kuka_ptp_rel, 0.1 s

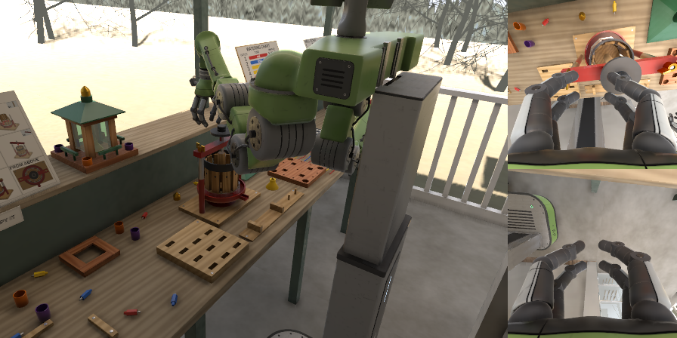R joints 85 -25 76 58 126 140 125, 113 -583 113, 0 -1 -100, 10 -99 1, 19, tips 19 -18 146, 18 17 146, -18 18 147, -18 -17 147. L joints -36 52 58 7 110 159 -134, 541 -134 366, -1 1 -100, -16 -99 -1, 41, tips 18 29 146, 18 -28 147, -18 -28 146, -18 28 147. Torso joints 704. Base. Camera -241 814 785, 47 -76 -44, -84 -54 5

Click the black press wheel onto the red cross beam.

R: PTP_REL {A1 0.03, A2 0.07, A3 -0.04, A4 -0.06, A5 0.02, A6 -0.02, A7 -0.01}
R: GRIP(18.9)
L: PTP_REL {A1 2.38, A2 -0.37, A3 0.05, A4 0.27, A5 0.28, A6 -0.24, A7 0.14}
L: GRIP(40.9)
